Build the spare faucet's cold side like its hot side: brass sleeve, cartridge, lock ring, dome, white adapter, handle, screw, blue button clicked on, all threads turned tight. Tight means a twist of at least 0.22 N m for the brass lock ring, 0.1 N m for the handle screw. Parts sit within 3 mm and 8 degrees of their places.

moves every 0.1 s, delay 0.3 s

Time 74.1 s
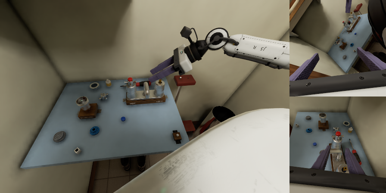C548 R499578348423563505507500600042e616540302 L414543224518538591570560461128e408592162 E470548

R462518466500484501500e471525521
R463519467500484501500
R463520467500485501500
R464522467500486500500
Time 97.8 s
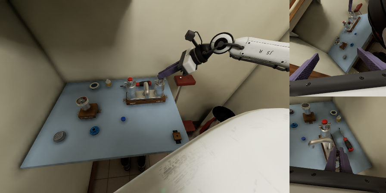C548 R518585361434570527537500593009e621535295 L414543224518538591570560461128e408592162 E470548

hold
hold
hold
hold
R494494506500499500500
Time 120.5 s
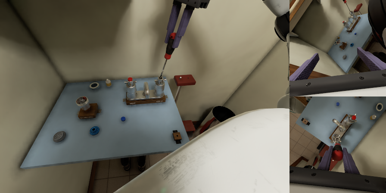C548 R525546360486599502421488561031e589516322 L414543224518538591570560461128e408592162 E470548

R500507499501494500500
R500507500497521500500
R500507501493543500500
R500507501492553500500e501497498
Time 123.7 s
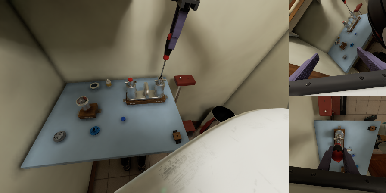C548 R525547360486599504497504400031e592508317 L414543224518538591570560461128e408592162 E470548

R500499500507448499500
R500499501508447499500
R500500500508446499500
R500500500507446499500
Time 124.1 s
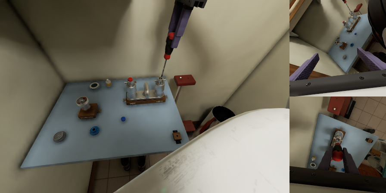C548 R526546360487599502549509413031e591508318 L414543224518538591570560461128e408592162 E470548

R500500500507446499500e499501501
R500500500507446499500
R500500500508447499500
R500500500508447499500
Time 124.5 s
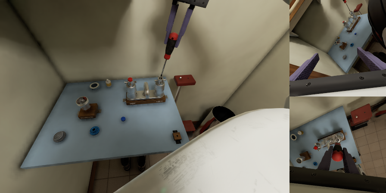C548 R526546360486599502598514489031e591510319 L414543224518538591570560461128e408592162 E470548

R500500500507446499500
R500500500507446499500e499501501
R500500500508446499500
R500499500508446499500
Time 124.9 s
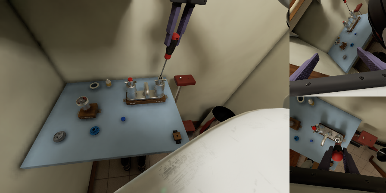C548 R525546360486599503581510558031e591512320 L414543224518538591570560461128e408592162 E470548

R500500500507446498500
R500500500507447498500
R500500500507447499500e501502500
R500500500507446499500
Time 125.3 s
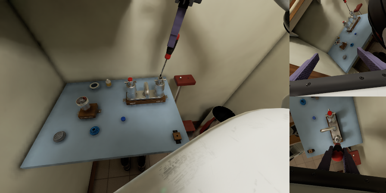C548 R526546360486599503512499599031e590513320 L414543224518538591570560461128e408592162 E470548

R500499500507446499500
R500500500508446498500
R500500500508446498500e500501500
R500501500507450499500
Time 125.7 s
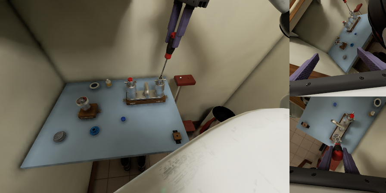C548 R525546360486599502435489575031e590514321 L414543224518538591570560461128e408592162 E470548

R500504500504469499500
R500508501500493500500
R500506501497522501500
R499505500494544501500
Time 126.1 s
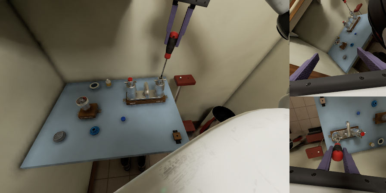C548 R526546360486599503401486509031e590515321 L414543224518538591570560461128e408592162 E470548

R499505501492553501500e502498498
R499505501492554502500e502496498
R499505500492555502500e503499498
R499505500493555502500e503499498
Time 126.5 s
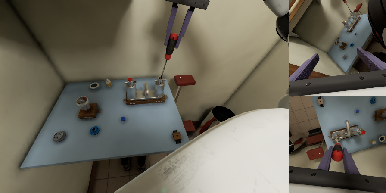C548 R526547360487599503413487548031e590515321 L414543224518538591570560461128e408592162 E470548

R499505501493555502500
R499505501492555502500
R498505501492555502500
R498505501493555502500
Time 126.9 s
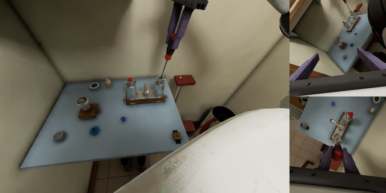C548 R526547360487599503487496599031e591513321 L414543224518538591570560461128e408592162 E470548

R499506501493555502500e504498497
R500506501493555502500e503496497
R499506501492555501500e502498498
R500503501492555500500e500497499
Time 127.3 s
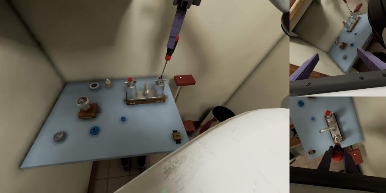C548 R526547360487599503556505583031e591512320 L414543224518538591570560461128e408592162 E470548

R500503501493555500500
R500502501493555500500
R500502501493554501500
R500503501493554501500e502496497
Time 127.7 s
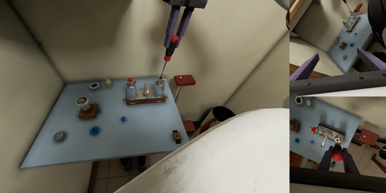C548 R525548360486599502598514513031e591511319 L414543224518538591570560461128e408592162 E470548

R500503501493555501500
R500502501493555500500
R500502501493554500500
R500503501494551501500
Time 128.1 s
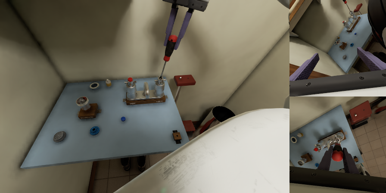C548 R525548360486599502568511428031e592510319 L414543224518538591570560461128e408592162 E470548

R500503501496532500500
R500502501499511500500
hold
hold
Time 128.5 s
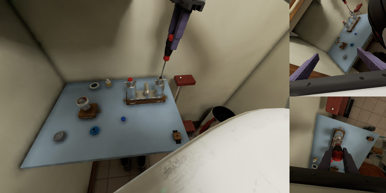C548 R525548360486599502510504401031e592509318 L414543224518538591570560461128e408592162 E470548

R501499501501494500500e500497499
R501496501502486499500
R501496501505472499500
R500498500506459499500
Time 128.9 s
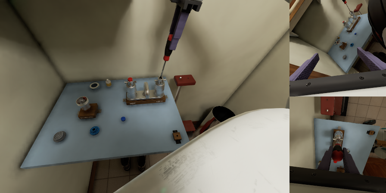C548 R526548360486599502510503401031e592509318 L414543224518538591570560461128e408592162 E470548

R500500500506454499500
R500500500506454499500
R500500500507454499500e501501500
R500499500507453499500
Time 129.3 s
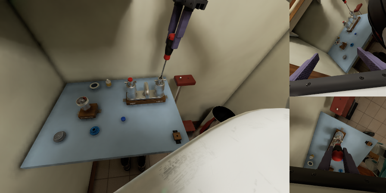C548 R526547360487599502554509416031e591509319 L414543224518538591570560461128e408592162 E470548

R500499500506453499500
R499501500505457499500
R498505499504473500500
R497508498501494500500
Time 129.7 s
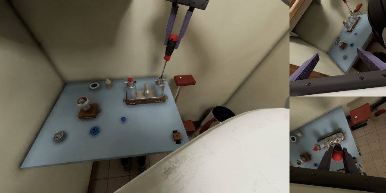C548 R526547360487599503595513474031e591511319 L414543224518538591570560461128e408592162 E470548

R498508498497520501500
R498508500493540501500e502499498
R499508501492549502500e502497497
R499508501492550501500e502499498
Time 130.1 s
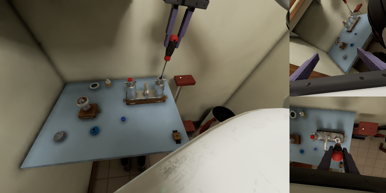C548 R525547360487599504599513500031e591512320 L414543224518538591570560461128e408592163 E470548

R501506501492550501500e501498499
R500506500492551501500e501497498
R500506500492551501500
R500506500493547500500
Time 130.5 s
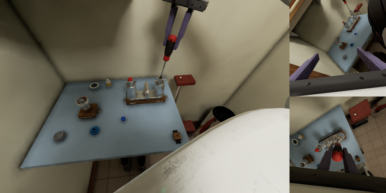C548 R525548360486599503574513434031e592510319 L414543224518538591570560461128e408592162 E470548

R500506500495529500500
R500506500497511500500
hold
hold
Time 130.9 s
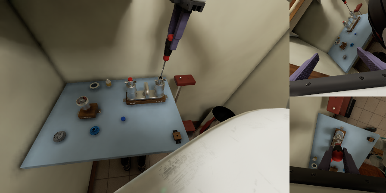C548 R525548360486599504514506401031e592508318 L414543224518538591570560461128e408592162 E470548

R501501500500494499500
R501497500501485499500
R501496500503470499500
R500497500506455499500
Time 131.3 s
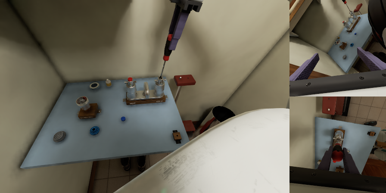C548 R525548360486599503511505401031e592508318 L414543224518538591570560461128e408592162 E470548

R500499500508448499500e500501501
R500500500508446499500
R500500500508446499500
R500500500507446499500
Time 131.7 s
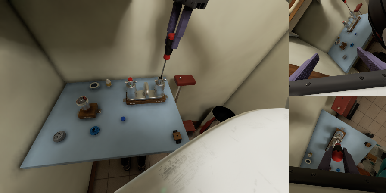C548 R525547359486599502569511428031e591509318 L414543224518538591570560461128e408592162 E470548

R500500500507446499500e499501501
R500500500508446499500
R500500500508447499500
R500500500507447498500
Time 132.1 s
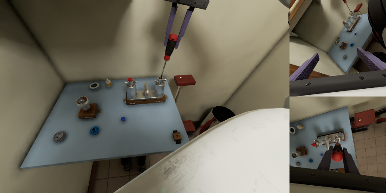C548 R525547359486599502599514493031e591511319 L414543224518538591570560461128e408592162 E470548

R500500500507446498500
R500499500507446499500e500502501
R501500500507446499500
R500500500507446499500
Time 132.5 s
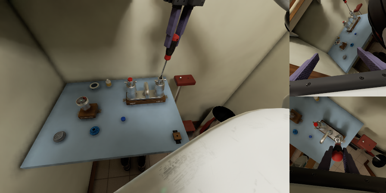C548 R525547359487599502572508569031e590513320 L414543224518538591570560461128e408592162 E470548

R500500500507446499500
R499499500507446499500e500501500
R500500500508447499500
R500500500508447499500
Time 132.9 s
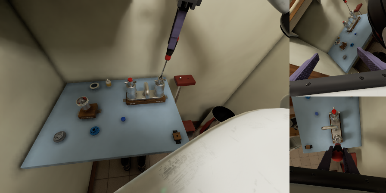C548 R525547359487599502497497600031e590514321 L414543224518538591570560461128e408592162 E470548

R500500500507446498500
R500500500507446498500
R500500499507446499500e500501500
R500500500507450499500
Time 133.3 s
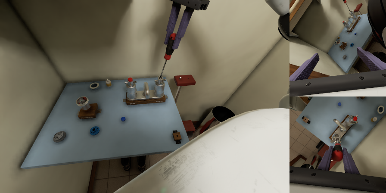C548 R525547360486599503425488565031e590515321 L414543224518538591570560461128e408592162 E470548

R500504501504469499500
R499508501501493500500
R499507501497522501500
R500506501494544501500
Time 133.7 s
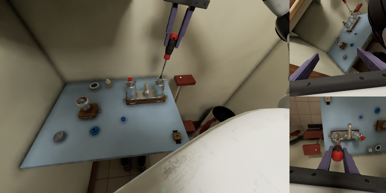C548 R525547360486599502401487494031e590516322 L414543224518538591570560461128e408592162 E470548

R499506502492553501500e502498498
R499506502492555501500e502497498
R499506501493555501500e503499498
R499506501493554501500e503499498
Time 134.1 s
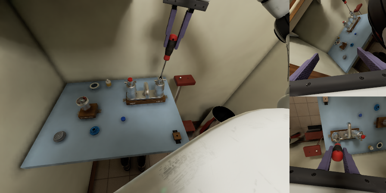C548 R525548360486599503407486534031e590516322 L414543224518538591570560461128e408592162 E470548

R500506501493555502500
R500506502493555502500
R499506502492555501500
R499506502492555501500
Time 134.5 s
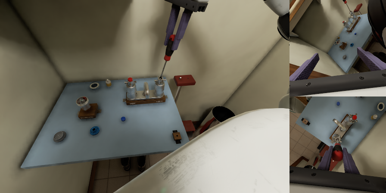C548 R525548360487599502462493592031e591515321 L414543224518538591570560461128e408592162 E470548

R499506501493555501500e504498497
R500506501493555501500e505497496
R500506502493555501500e503497497
R500506502493555501500
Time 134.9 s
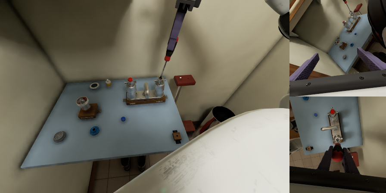C548 R525548360487599502551505586031e590513321 L414543224518538591570560461128e408592162 E470548

R499506502493555501500
R500506501493555501500
R500506501493555501500
R500505501493555501500
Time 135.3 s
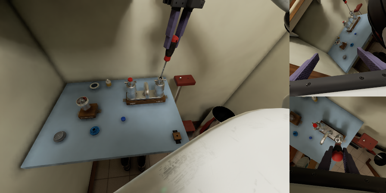C548 R525548360486599502595513530031e591512320 L414543224518538591570560461128e408592162 E470548

R500505501492555501500e501496498
R500505502493553501500e501494497
R499505501495540500500
R499505501497525500500
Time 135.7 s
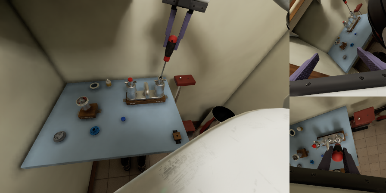C548 R525548360486599503585513449031e592511319 L414543224518538591570560461128e408592162 E470548

R500505501498512500500
hold
hold
hold
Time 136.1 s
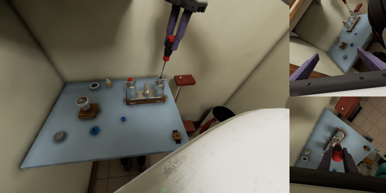C548 R525548360486599503548509413031e592510319 L414543224518538591570560461128e408592162 E470548

R500501501500495500500
R501497501502486499500
R501496500504469499500
R501497500507454499500
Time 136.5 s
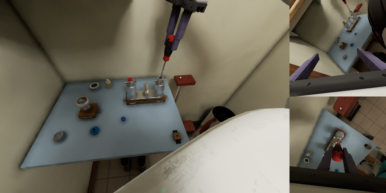C548 R525548360486599502551509414031e592510318 L414543224518538591570560461128e408592162 E470548

R500500500508448499500
R500501500507447499500e500502501
R500500500507446499500
R500499500507446499500
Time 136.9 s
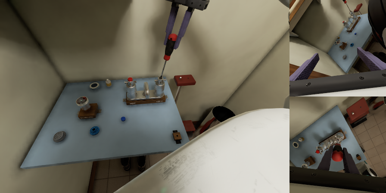C548 R525547360487599503591514461031e591511319 L414543224518538591570560461128e408592162 E470548

R500500500507446499500
R500500500508446499500e499501501
R500500500508447499500
R500499500507447499500
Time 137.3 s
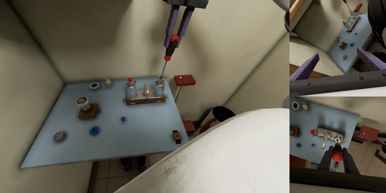C548 R525548360486599502585511552031e591513320 L414543224518538591570560461128e408592162 E470548

R500500500507446498500
R500500500508446499500
R500500500507446499500e501502500
R500500500507446498500
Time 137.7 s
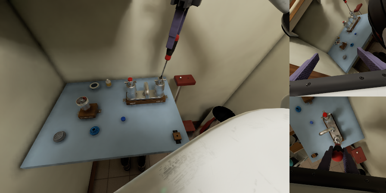C548 R525547360487599502519500598031e590514320 L414543224518538591570560461128e408592162 E470548

R499500500507446499500
R500500500507446499500
R501499500508447499500e501502500
R500500500508447498500
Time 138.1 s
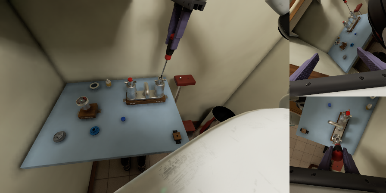C548 R525548360486599502449491586031e590515321 L414543224518538591570560461128e408592162 E470548

R500500500507446498500
R500500500507446498500e499501501
R500500500507446499500
R500499500507450499500
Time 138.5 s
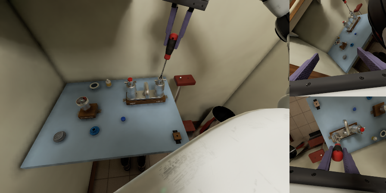C548 R525547360487599502403486519031e590516322 L414543224518538591570560461128e408592162 E470548

R500500500504469499500
hold
hold
hold
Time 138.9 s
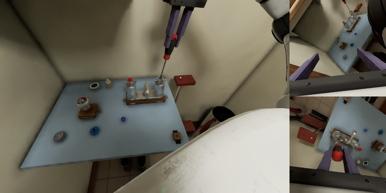C548 R525548360487599502412489453031e589517322 L414543224518538591570560461128e408592162 E470548

R500499499
R499499498
R499502498
R499506499500503501500
R499506500497521501500
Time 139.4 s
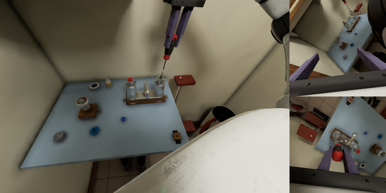C548 R525548359487599502413490452031e589517322 L414543224518538591570560461128e408592162 E470548

R499503500494540501500e502497498
R499503500493549501500
R499503500493551501500
R500503501493551502500
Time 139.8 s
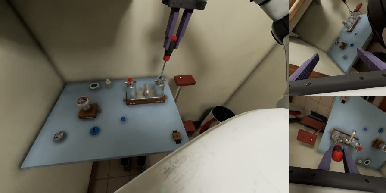C548 R525549359487599503402487482031e590517322 L414543224518538591570560461128e408592162 E470548

R500503501493551502500
R500503501493551501500e501496498
R499503501493550501500
R500503500493551501500
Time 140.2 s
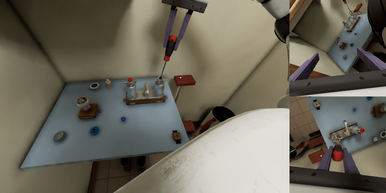C548 R525549359486599503424488564031e590517322 L414543224518538591570560461128e408592162 E470548

R500504500493551501500
R500504501493551501500
R500504501492551501500e501496498
R500504501492551501500
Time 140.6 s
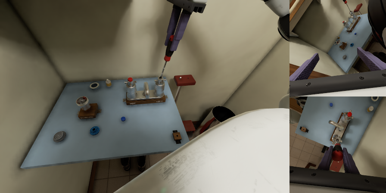C548 R525548359486599503491496600031e591515321 L414543224518538591570560461128e408592162 E470548

R500504500493551501500
R500504500493551501500
R500504500492551501500
R500504500492551501500e501496498
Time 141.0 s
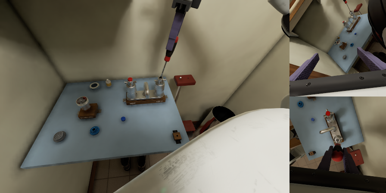C548 R525548359486599503563506577031e591514320 L414543224518538591570560461128e408592162 E470548

R500504500492550501500
R500504500492550501500
R500504500492551501500
R500504500492551501500
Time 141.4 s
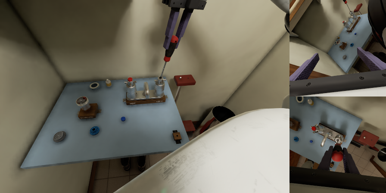C548 R525548359486599503599514510031e592512320 L414543224518538591570560461128e408592162 E470548

R499504500492551501500e500497499
R499504500492551501500e500495498
R500504500492551501500e501496498
R500504500492551501500e501497498
